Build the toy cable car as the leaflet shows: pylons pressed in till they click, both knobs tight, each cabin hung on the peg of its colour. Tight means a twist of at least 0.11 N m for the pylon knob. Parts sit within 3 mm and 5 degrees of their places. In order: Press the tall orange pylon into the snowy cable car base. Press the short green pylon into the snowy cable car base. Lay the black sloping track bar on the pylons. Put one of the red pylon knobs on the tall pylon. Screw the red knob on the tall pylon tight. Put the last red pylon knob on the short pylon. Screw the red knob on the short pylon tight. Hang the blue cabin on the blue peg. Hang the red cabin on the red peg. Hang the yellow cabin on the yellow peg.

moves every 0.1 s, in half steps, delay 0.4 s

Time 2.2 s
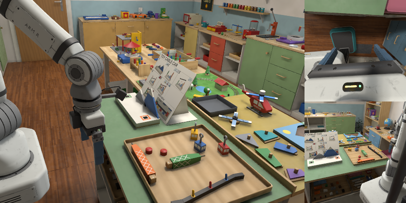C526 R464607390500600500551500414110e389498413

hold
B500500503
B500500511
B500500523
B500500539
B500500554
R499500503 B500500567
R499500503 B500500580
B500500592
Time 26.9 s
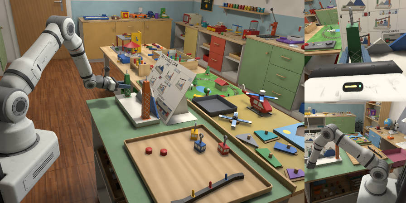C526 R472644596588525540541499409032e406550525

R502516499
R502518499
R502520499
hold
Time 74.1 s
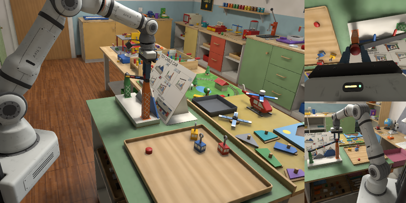C526 R499604531500600499464500593029e428518477

R502498499500610500500
R502498499500612500500
R501498497500612500500
R501500497500612500500
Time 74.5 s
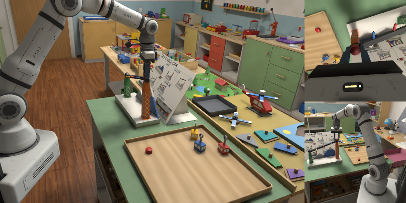C526 R499604531500600500495500600029e428518477

R501500497500612500500
R501500497498612501500
R501498497498612501500
R501498497497612499500
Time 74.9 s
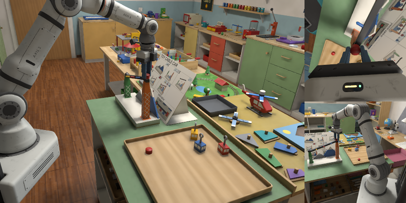C526 R499605531500600500570500572029e428518477

R499498496498612501500
R498500497498612501500
R498500497498612501500
R498500497498612501500
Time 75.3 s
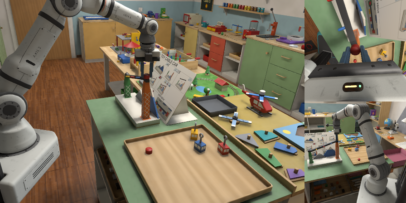C526 R499605531500600500600500498029e428518477

R498498497498612501500
R498498497498612501500
R498498497498612501500
R496500498498612501500
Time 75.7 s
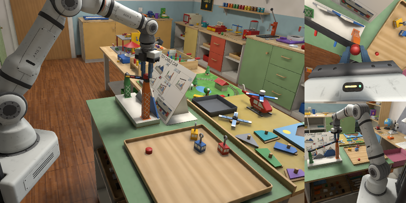C526 R499605531500600500566500425029e428518477

R497500499498612501500
R497500499498612501500
R497498499498612501500
R497498499498614501500
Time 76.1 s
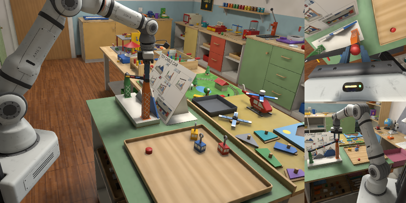C526 R499605531500600500490500400029e428518477

R497500499498614501500
R497500499501612502500
R497500499501612502500
R500500500498612501500
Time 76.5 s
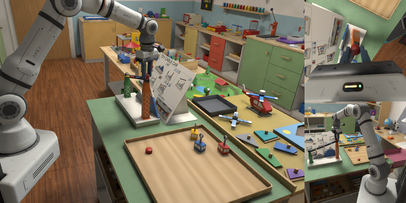C526 R499605531500600500420500440029e428518477

R500498500498612501500
R500498500500588500500
R500498500500544500500
hold
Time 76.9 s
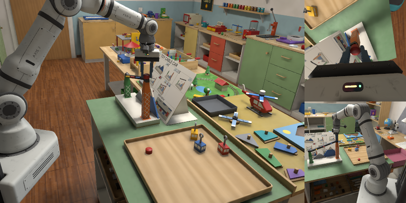C526 R499605531500600500402500518029e428518477

hold
R500498500501500502510
R500498500501500502508
hold
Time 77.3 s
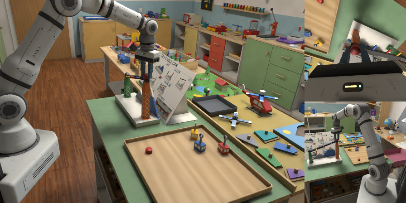C526 R499605531500600499422500563029e428518477

hold
R500502500500492500500
R500502500500456500500
R499500498500418500500
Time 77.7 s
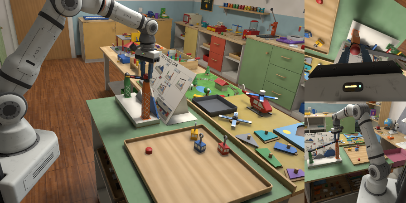C526 R499604531500600500422500563037e428518477

R499498498500398500500
R500498500500392500500
R500500500502392499500
R500500500502394499500
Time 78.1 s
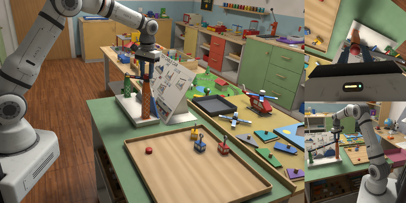C526 R499605531499600500411500545037e428518477

R500500500500394500500
R500500500500392500500
R500500500500392500500
R500498500500394500500
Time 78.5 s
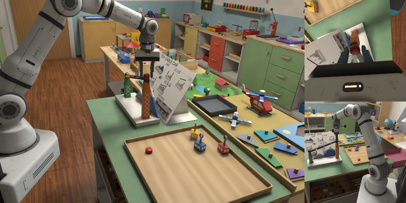C526 R499605531500600500405500469037e428518477

R500498500500394500500
R500500500500394500500
R500500500500394500500
R500500500500392500500
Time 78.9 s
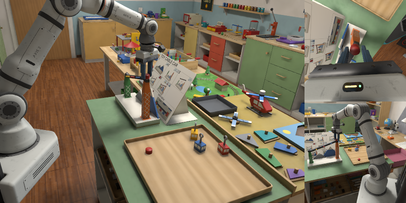C526 R499605531500600500455500411037e428518477

R500500500500392500500
R500500500500400500500
R499500498500438500500
R500500500500476500500
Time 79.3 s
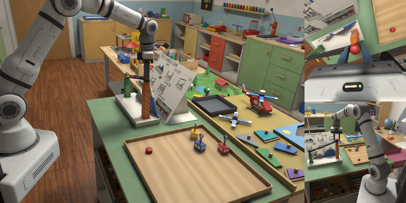C526 R499605531500600500531500405037e428518477

hold
hold
hold
hold
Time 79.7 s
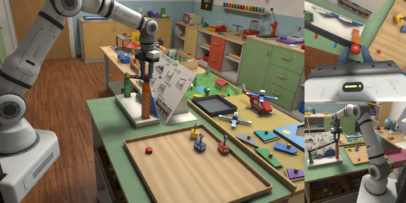C526 R499605531500600500578500437037e428518477

R499500498
hold
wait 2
R500500500500500500463
hold
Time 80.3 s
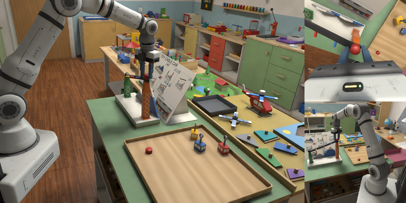C526 R499605531500600500578500437037e428518477

hold
hold
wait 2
R500500500500522500500
R500500500500562500500
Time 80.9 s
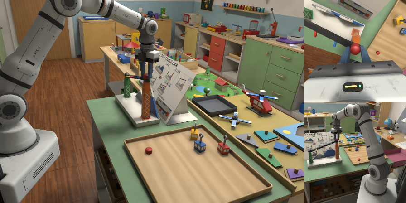C526 R499605531500600500578500437029e428518477

R500500500500592500500
R500500500500600500500
R500500500498602501500
R502500499498602501500
R502500499500602500500
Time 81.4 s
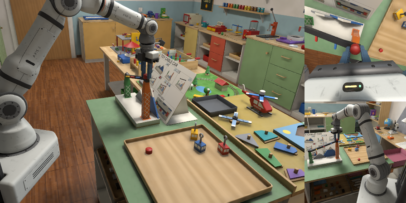C526 R499605531500600500556500417029e428518477

R501500497500602500500
R501500497498600501500
R501500497498600501500
R501500497498602501500
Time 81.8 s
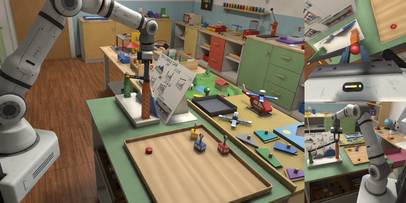C526 R499605531500600500485500401029e428518477

R501500497498602501500
R499500496498590501500
R499500496498572501500
R499500496498552501500
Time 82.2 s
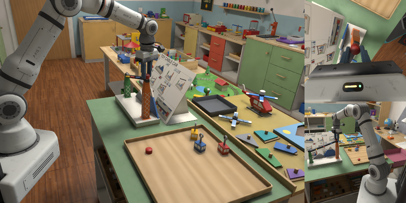C526 R499605531500600500422500437029e428518477

R499500496498536501500
R499500496498522501500
hold
hold
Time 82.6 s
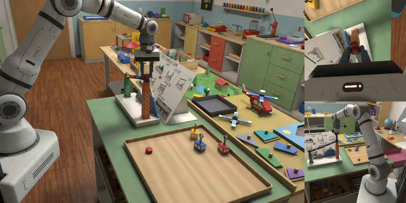C526 R499605531500600500400500492029e428518477

R499500498500500500500
hold
hold
hold
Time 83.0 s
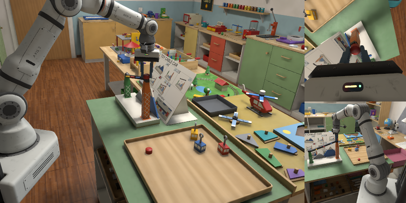C526 R499605531500600500400500505029e428518477

R500500500
hold
hold
hold
R500500500500500500519
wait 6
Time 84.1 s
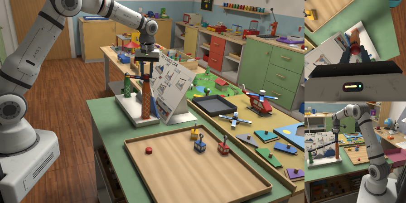C526 R499605531500600500400500505034e428518477

R499484498
R499462496
R500456483500484500500
R501464466498458501500
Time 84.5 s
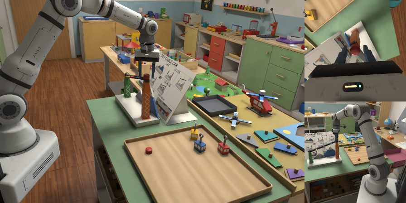C526 R499605531500600500400500505048e428518478

R506492448498434501500
R507522432500422500500
R508548419501418502500
R508562415500418500500
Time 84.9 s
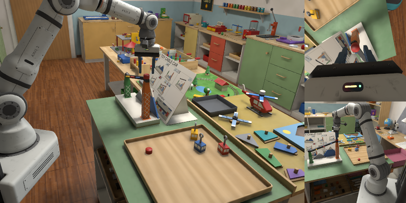C526 R499597528500600500400500491048e426516475

R508570412500418500500
R509576410500418500500
R510580408498418501500
R509582410499418498500
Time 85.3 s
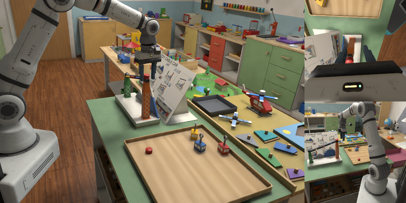C526 R501606512500600500422500438048e426513468

R508584412499416498500
R508584412500416500500
R509586417498418501500
R506590421499418498500
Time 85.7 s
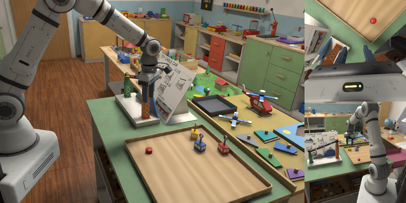C526 R502623493500600500471500404048e430514462

R506586433499424498500
R505580451500436500500
R505564472500458500500
R502546489499482498500
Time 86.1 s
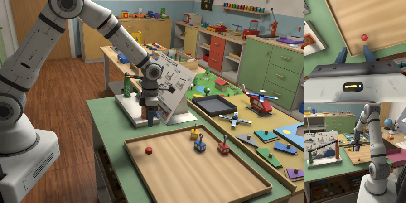C526 R503641475500600500531500405048e439518457

R501524497
R498510501
R500502500500500500500
hold
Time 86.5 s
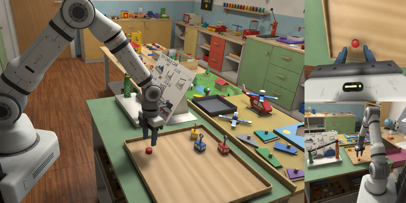C526 R504655468500600500560500420048e447524456

hold
R500506500
R498518501
R498530501
R500536500
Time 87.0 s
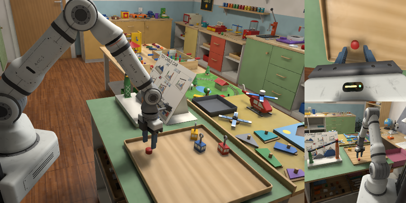C526 R504657467500600500560500420048e447525456

R500532500
R500520500
R500510500
R500504500
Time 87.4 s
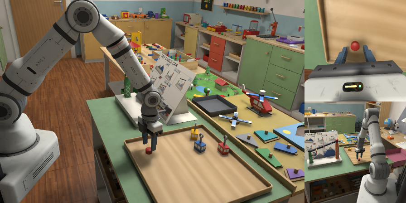C526 R504661468500600499560500420048e450528457

hold
hold
R500500500500500500460
R500500500500500500460
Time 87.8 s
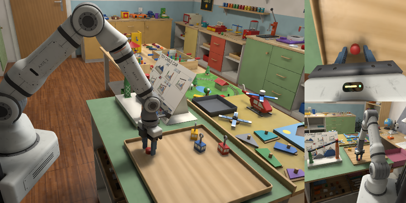C526 R504665468500600499560500420048e452530457

R500500500500500500460
R500498500500500500460
R500498500500500500465
hold
hold
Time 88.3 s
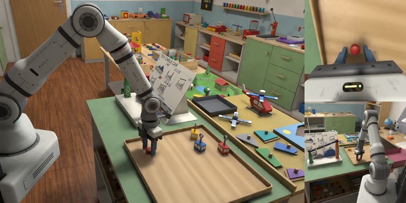C526 R504666468500600500560500420040e452530457

R500488500
R500466500
R483446511500484500500
R456434528500460500500
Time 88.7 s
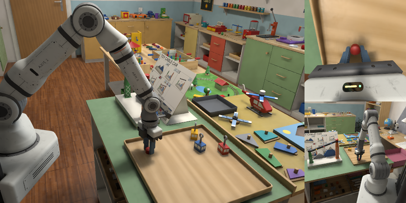C526 R504665468500600499560500420029e452530457

R433432551500440500500
R420438567500430500500
R419446580500426500500
R421448587500424500500
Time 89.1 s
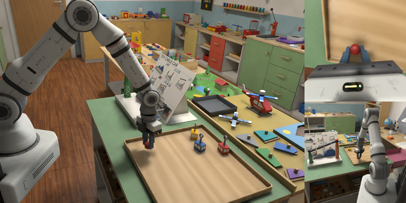C526 R500655470501600500570499429029e444523457

R426450594499426503500
R431452598499426503500
R440454604501426502500
R445454608500426500500
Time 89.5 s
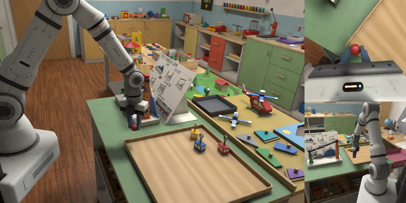C526 R484643487502600500597498474029e428513463

R450456611500426500500
R457456614501426502500
R463456617501426502500
R470458620501426502500
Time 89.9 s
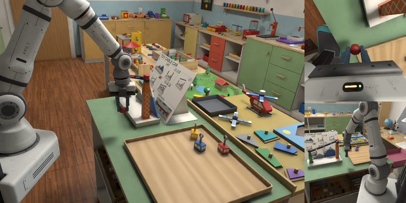C526 R471633508501600499596499528029e417509468

R477460622500426500500
R484460622500426500500
R492462624500426500500
R499464624501426502500
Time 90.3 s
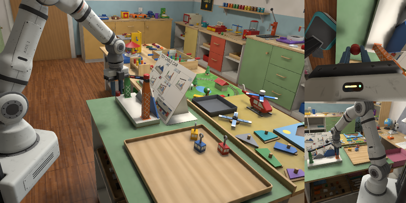C526 R463624533501600500568499574029e412510476

R506468622500424500500
R513470619502424499500
R518476611502428499500
R525484601500432500500
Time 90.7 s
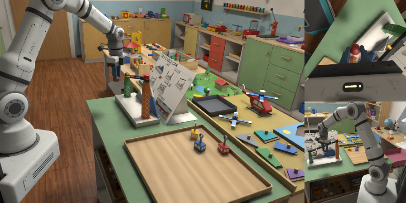C526 R461616559501600499519501598029e413517489

R528496587500436500500
R529506575502442499500
R523516552502456499500
R515524529500474500500
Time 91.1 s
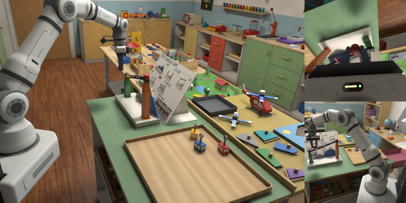C526 R465610582501600499466501594029e418530505

R508524512500490500500
R503516505
R500508500
hold
